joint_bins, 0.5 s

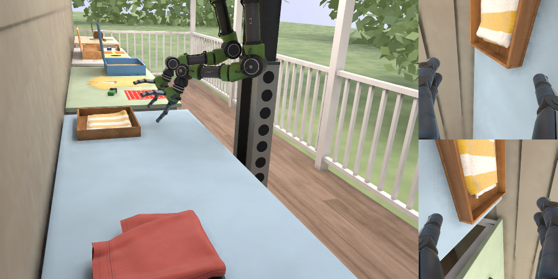R joints 6 -26 109 2 -61 -5, 450 -244 138, 88 -2 -47, 47 -1 88, 126, tips 0 -75 145, 12 74 146, -12 73 147. L joints -40 -15 101 -15 -69 42, 454 40 137, 88 -1 -47, -47 1 -88, 126, tips 0 75 146, 12 -74 147, -12 -74 146. Torso joints 797. Base. Camera 762 1746 598, -32 -89 -34, -95 32 4

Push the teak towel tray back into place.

130 117 149 129 118 126 255 128 128 128 128 128 128 128 128 128 120 120 148 127 114 133 255 128 128 128 128 128 128 128 128 128 128 128 128 128
